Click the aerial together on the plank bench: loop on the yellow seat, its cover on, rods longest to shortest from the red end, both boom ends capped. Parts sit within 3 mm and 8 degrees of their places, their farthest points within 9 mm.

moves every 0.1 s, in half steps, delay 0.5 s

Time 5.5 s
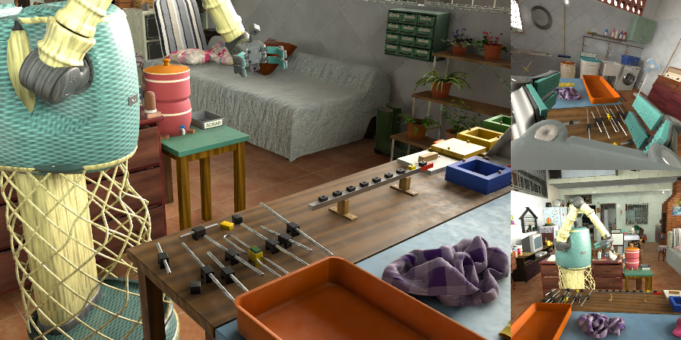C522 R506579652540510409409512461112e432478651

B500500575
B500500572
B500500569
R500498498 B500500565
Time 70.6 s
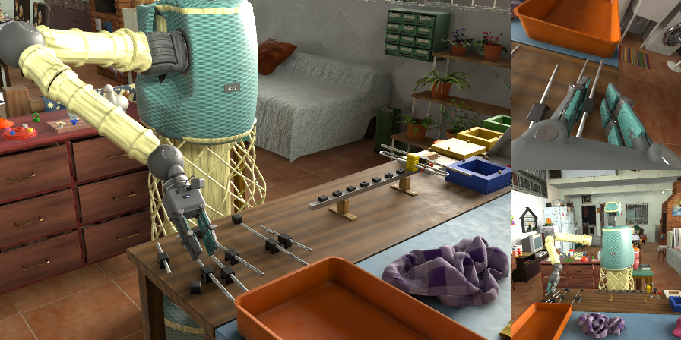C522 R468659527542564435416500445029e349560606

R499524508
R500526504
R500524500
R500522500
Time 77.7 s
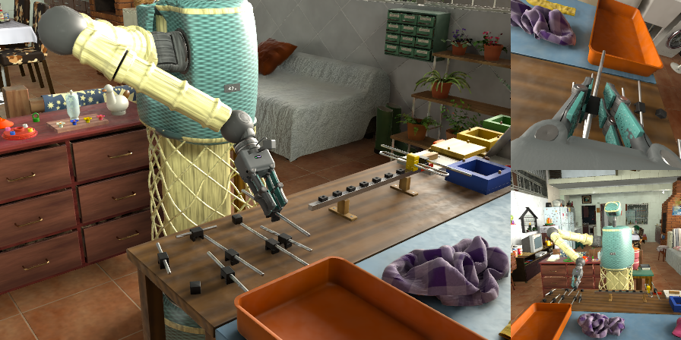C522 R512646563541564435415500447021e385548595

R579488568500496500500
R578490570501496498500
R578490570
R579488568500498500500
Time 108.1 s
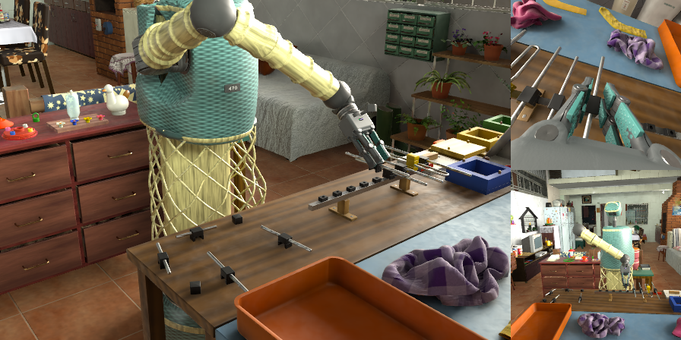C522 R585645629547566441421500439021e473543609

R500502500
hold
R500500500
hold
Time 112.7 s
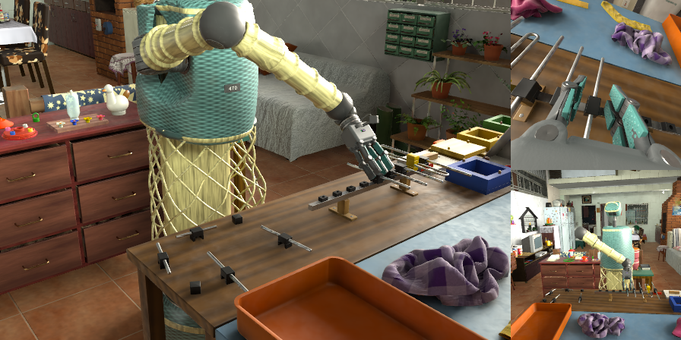C522 R586653629546565440421500439043e476548609

R470474478
R459478464
R445484451500502500500
R435490438
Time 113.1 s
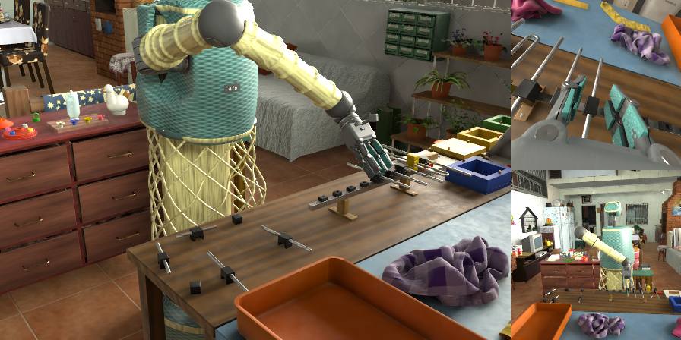C522 R586651629546565440421500439043e475547609

R428496431500504500500
R424500425
R422502424500502500500e408492476
R422502424498504499500
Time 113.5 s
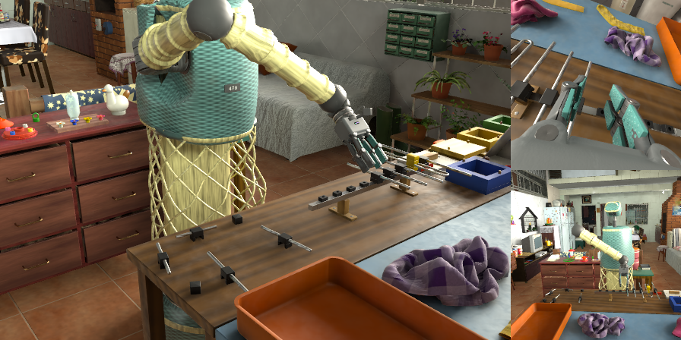C522 R579645625546565440421500439043e467542606

R422502424
R422506424500502500500
R422506424500504500500
R422506424
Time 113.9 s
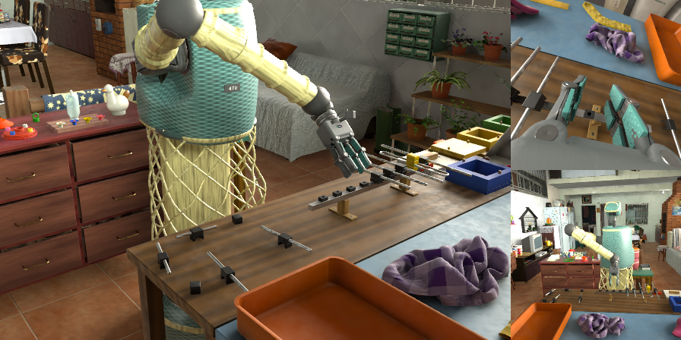C522 R562644608545565439419500441042e443540598

R424506425499502502500
R424506425499504502500
R422508424
R422508424500502500500e414508506
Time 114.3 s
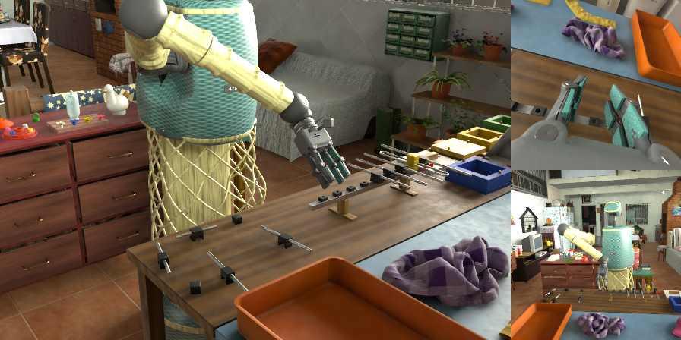C522 R544645591544565438418501442042e422541594

R424506425498504499500e420504508
R423508426
R423512426500504500500
R424512425
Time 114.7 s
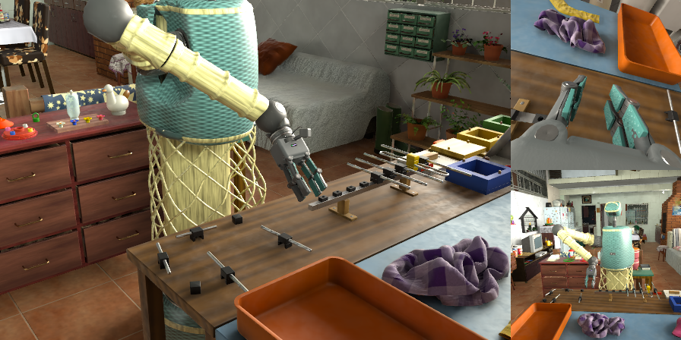C522 R530646576543565437417500444042e407542594

R424512425500502500500
R425512427498502499500
R428514431498504499500
R434516436
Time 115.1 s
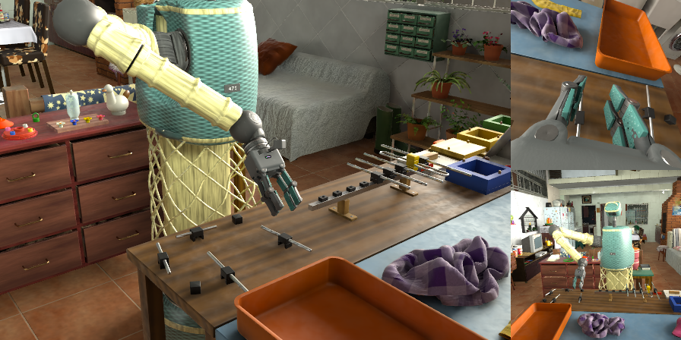C522 R510649557542564435416500446042e384545596

R444520444499502502500
R457520459
R471520472500502500500
R483520484
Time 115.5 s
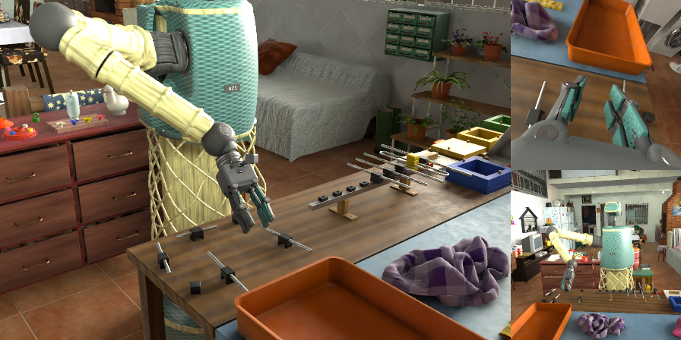C522 R493652540541564434415501448042e370549599

R492516494
R498510499
R500504500
R502502501
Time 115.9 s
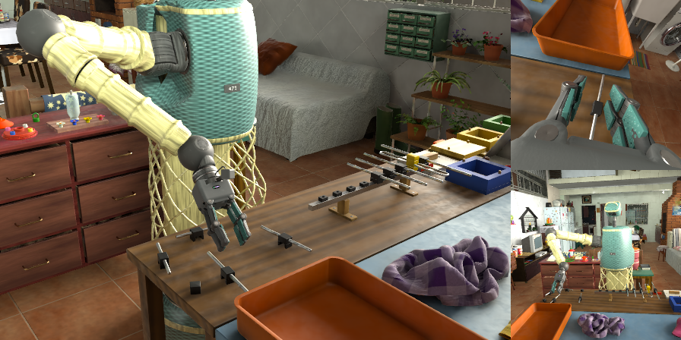C522 R482656529540564434414500449042e365553600

hold
hold
hold
hold
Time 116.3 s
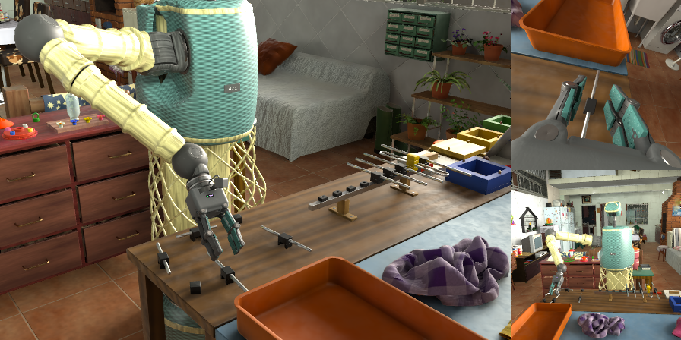C522 R480659527540564434414500449043e364555600

hold
R501502498
R502506496
R505514494500498500500
R507522490
R506528492500498500500
R505528494
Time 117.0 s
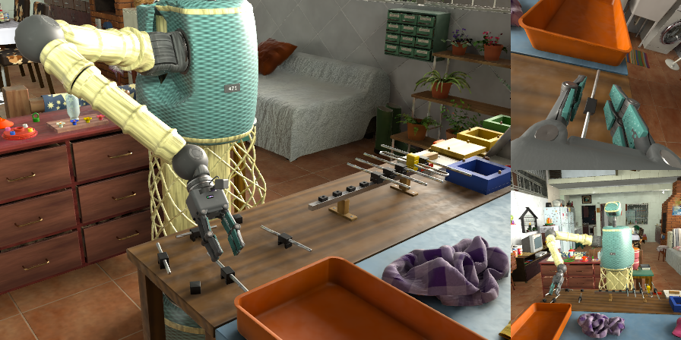C522 R480660527540564434414500449043e364555600

R503524499
R502520501
R501514503
R501506503
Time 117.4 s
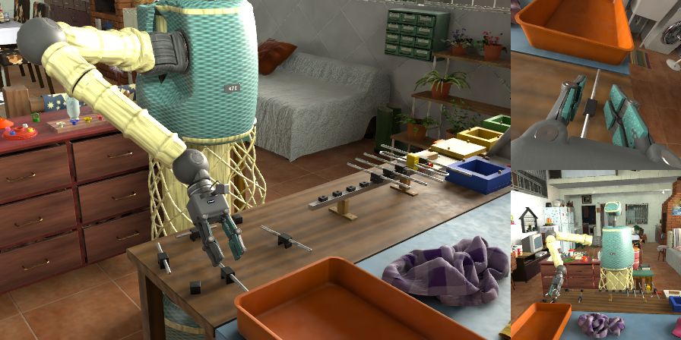C522 R481663525540564434414501448042e366557599

R500500500
hold
hold
hold
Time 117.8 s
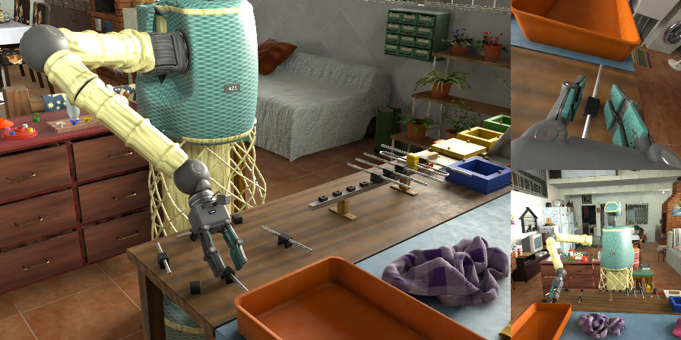C522 R482668524540564434415501448043e368561597

R502498501500500500467
hold
hold
hold
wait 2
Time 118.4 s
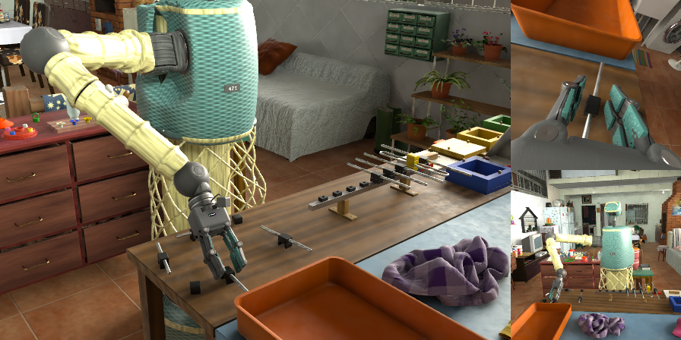C522 R482670524540564434415501448043e368562597

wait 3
R499496502
R499490502
R502482501
R505474504
R510468511e505472504
R521464522499498502500e509468504
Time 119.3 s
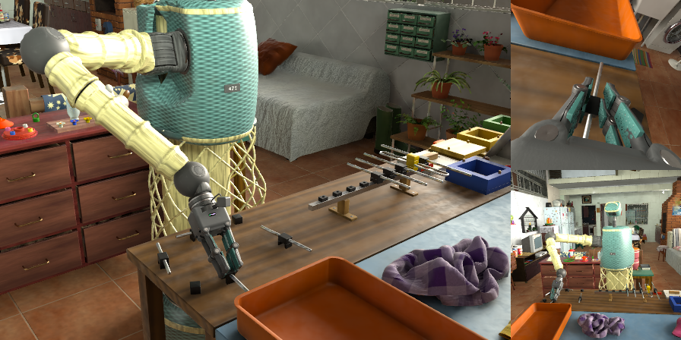C522 R482669524541564434415501448021e368561597

R532462532e514470502
R546464544e521476498
R557468558500498500500e528478495
R568472568e541478492
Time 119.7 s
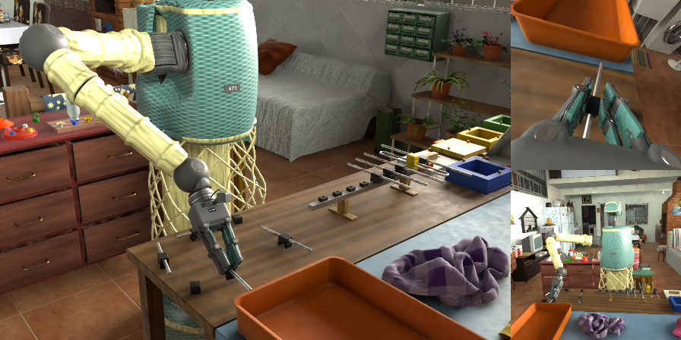C522 R482665525541564434415501448021e367558598

R572476574500498500500e552476490
R577478578500498500500
R577478578500496500500
R577482578
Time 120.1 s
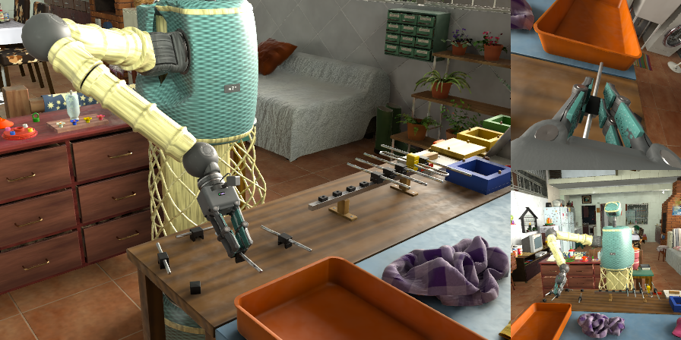C522 R490657533541564435415500447021e372552598

R577482578501498498500
R577484578501498498500
R577484578500496500500
R579484579
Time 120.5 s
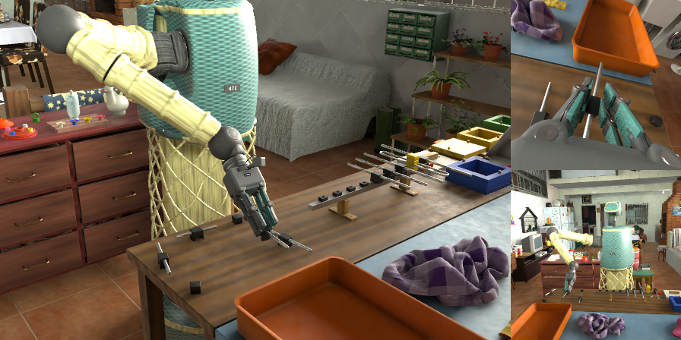C522 R506652550542564435416500446021e384547595

R577484578500496500500
R577486578
R577486578e589482507
R577486578500498500500e594484511
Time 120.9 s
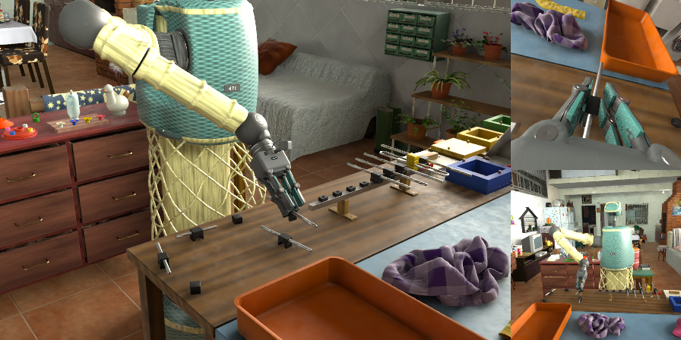C522 R523648567543563436417500444021e401544594

R578486581500496500500e592486515
R576490580
R577492578501496498500
R576494575
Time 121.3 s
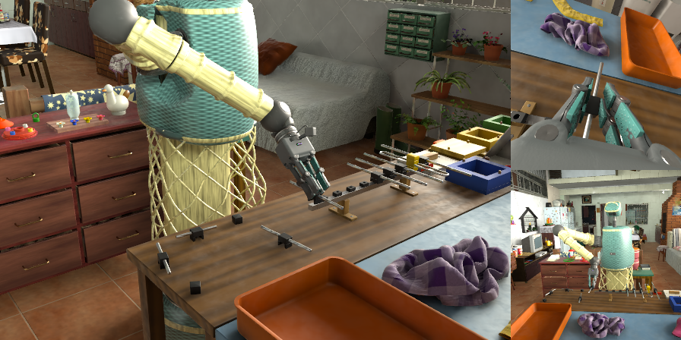C522 R538645582545563437418500442021e415542594

R569498572500498500500
R560502562500498500500
R548506550
R535512535
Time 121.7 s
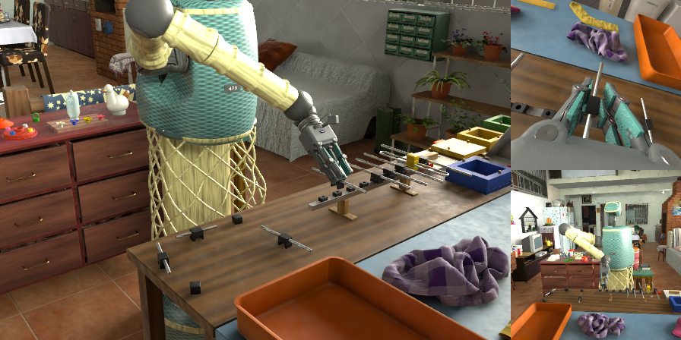C522 R555643600546563438419500441021e436540597

R521516522500498500500
R510514511
R505510504
R502506501
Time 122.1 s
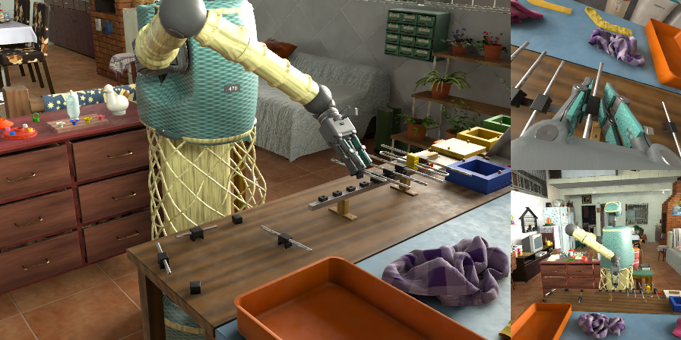C522 R571643616547564439420500439021e457541602

R500504500
hold
hold
hold
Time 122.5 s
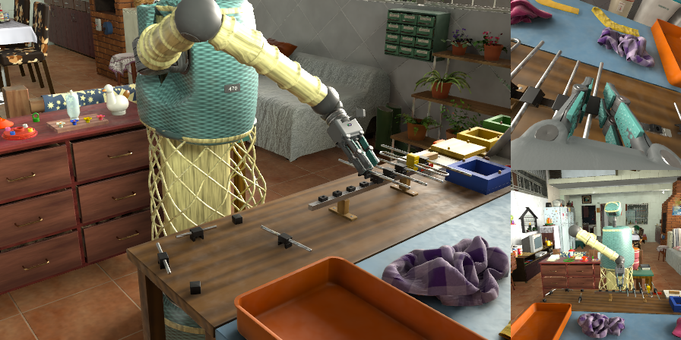C522 R575646621547564439421500439021e462544603

hold
hold
R500500500
R500504500
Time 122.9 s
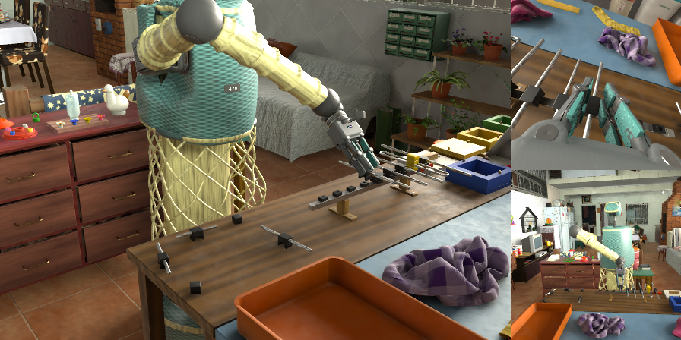C522 R576647621547564439421500439021e462544603

R499510502
R499516502
R499516502
R500516500
R500514500
R501514503
R499514502
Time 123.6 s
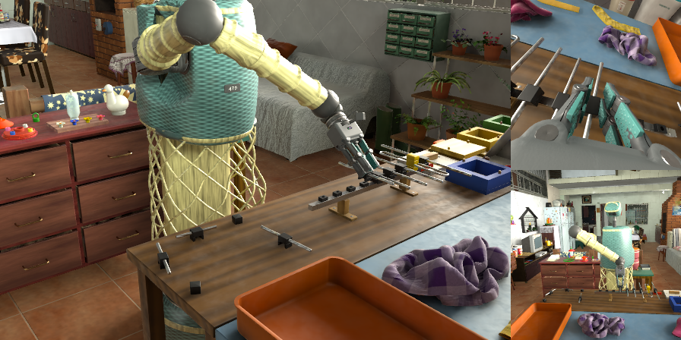C522 R575649621547563439421500439021e463546603

R500512500
R500510500
R500510500
hold
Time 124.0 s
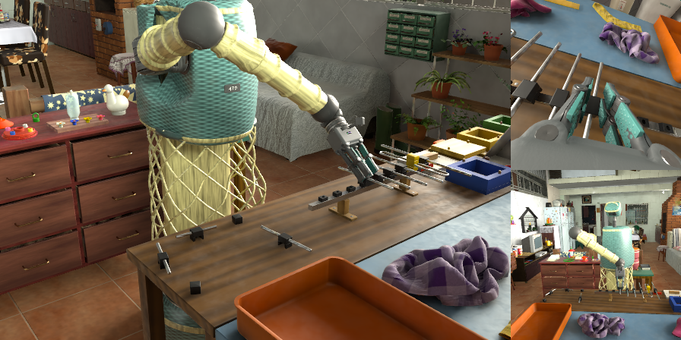C522 R575652621547564439421500439021e463547603

hold
R500506500
R500502500
R500500500
R500496500
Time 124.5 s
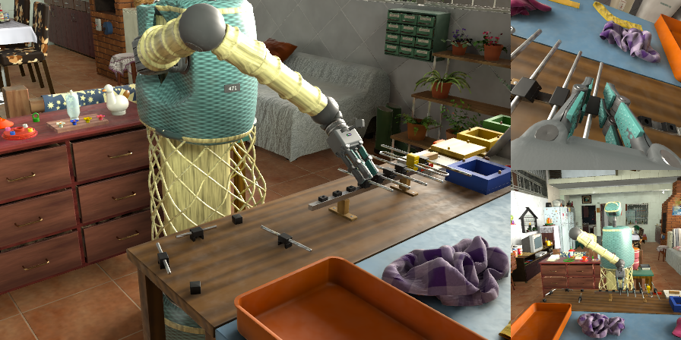C522 R575653621548563439421500439021e464549602

hold
hold
R500500500
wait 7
R500500500500500500521
R500498500
hold
hold
hold
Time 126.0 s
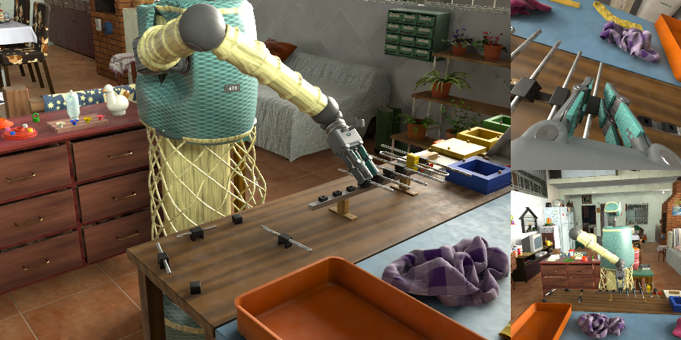C522 R575653621547564439421500439021e464549602

hold
hold
R500498500
R499496502
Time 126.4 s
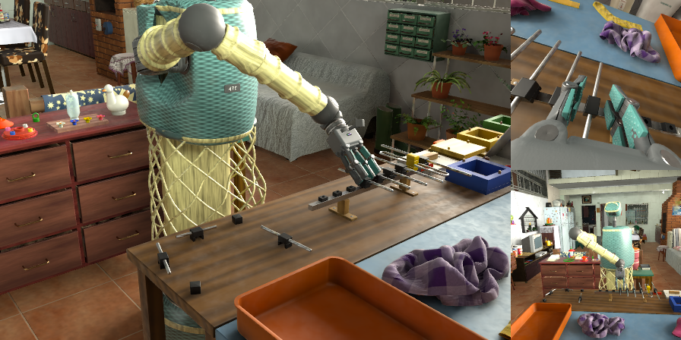C522 R575653621547564439421500439042e464549602

R499490502
R497484501
R492478499
R485474493
R474474484
R461478474500498500500
R449484458
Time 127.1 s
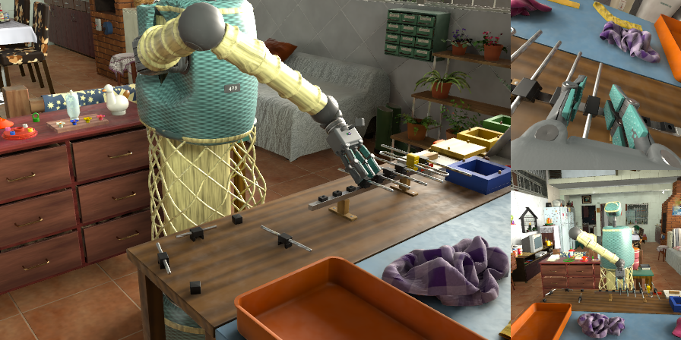C522 R575651621547564439421500439042e463547602

R439490445500498500500
R434498438502496501500
R427504433501496503500
R426508430
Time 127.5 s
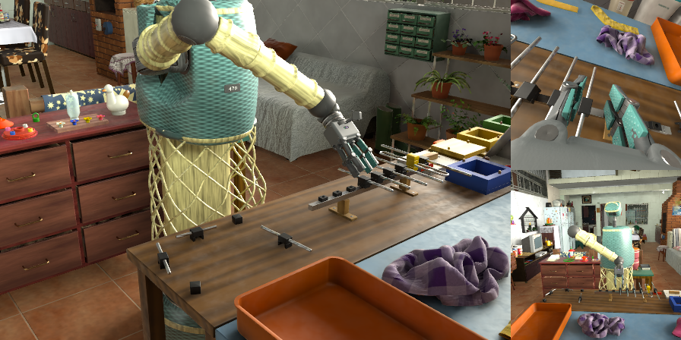C522 R572646619548564439421500439042e458544602

R424510429500498500500e405498488
R425512432502496501500e403500492
R425514432
R426516430501498503500
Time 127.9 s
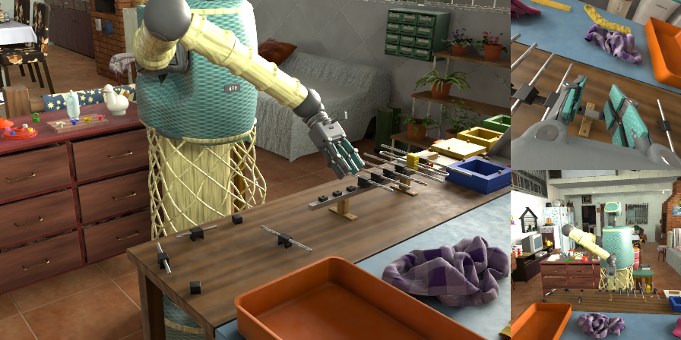C522 R559644608549564441422501437042e441542597

R428518431
R431520434500498500500
R435524440500496500500
R446528450
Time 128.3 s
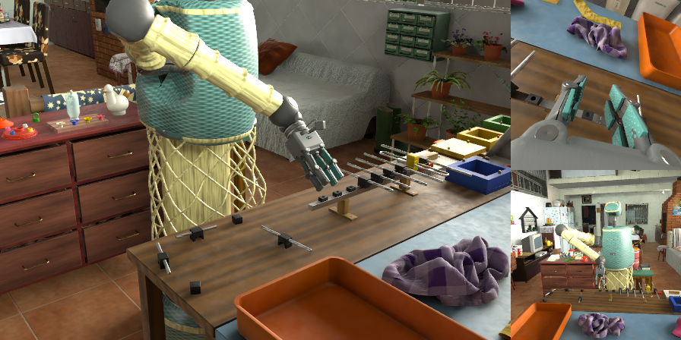C522 R543646593550564442424501435042e419542594

R459528460
R471526472
R482522486500498500500
R492516494
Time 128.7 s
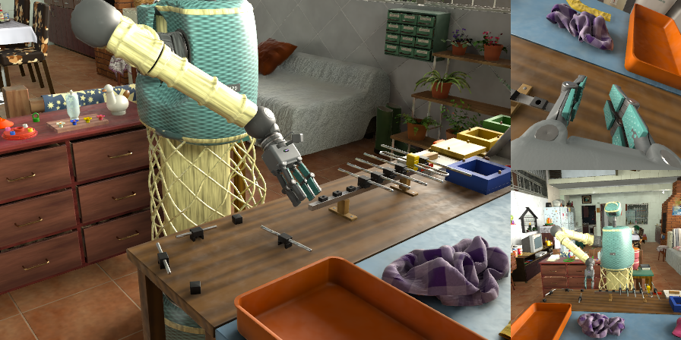C522 R525651576551565444426500433042e395546594

R496512498
R500508500
hold
hold
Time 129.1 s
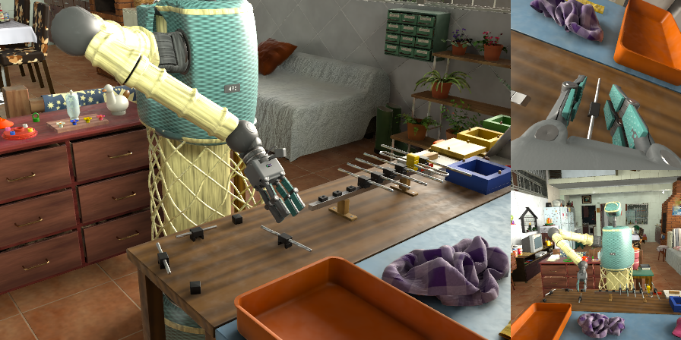C522 R516657567551565444426500432042e388551594

hold
hold
hold
hold
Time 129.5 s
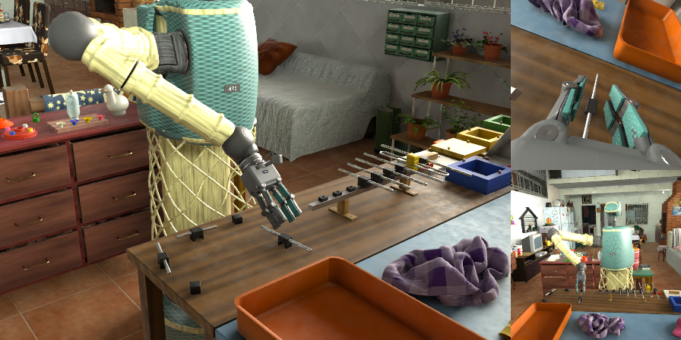C522 R515660567552565445427501432042e387553593

R503502499
R504504495499498502500
R504512491499494502500
R505520489500494500500
R503526493
R501528498500498500500
R502528501
R502524501
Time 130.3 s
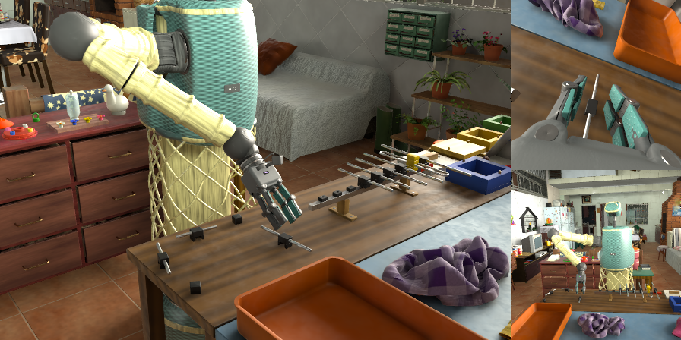C522 R516660566552565445428500431042e388553593

R499518502
R500508500
hold
hold
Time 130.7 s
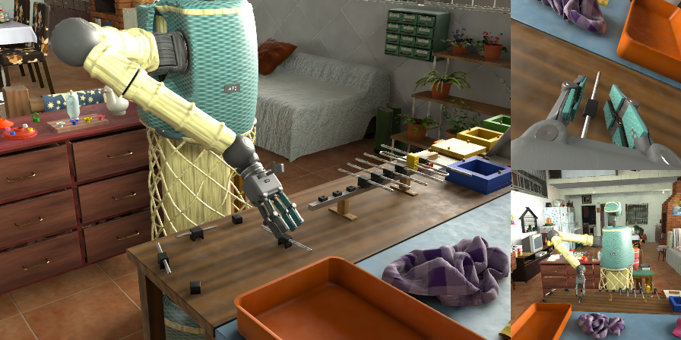C522 R516666565553566447429500429042e389556592

R499500502500500500467
hold
hold
hold
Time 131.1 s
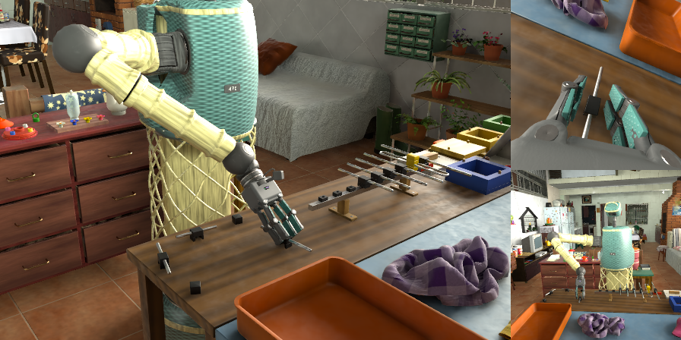C522 R517669565554565447430500429042e389560591

hold
hold
hold
hold
hold
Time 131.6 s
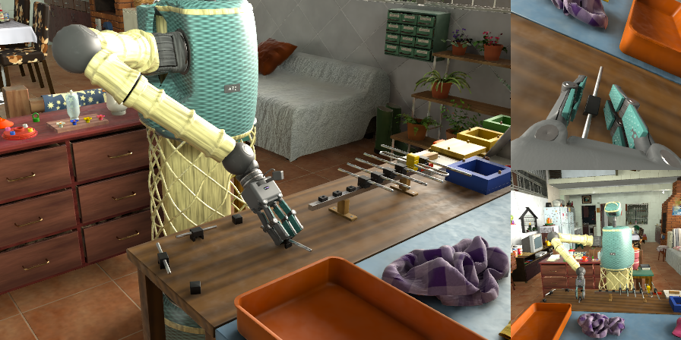C522 R516670565554565447430500429042e389560591

hold
R502498501
R502496501
R500490500
R501484503
R505474504
R508464508
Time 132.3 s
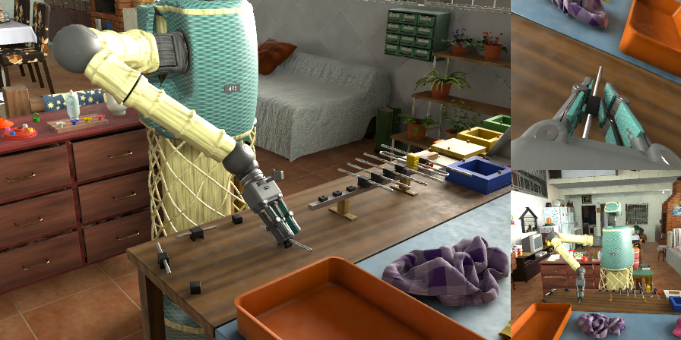C522 R517669565554565447430500429021e389560591

R517454516500502500500e515458507
R526448525
R540446538502504501500
R551446549500504500500
